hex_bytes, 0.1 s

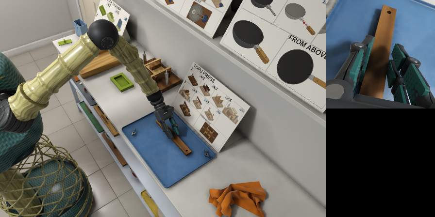R 47 1147 881, 43 65 -63, -82 -1 -57, 33. Base. Camera 1187, 0 73 68, 100 1 0

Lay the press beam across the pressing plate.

83481374A7957FF85BFFF800800800
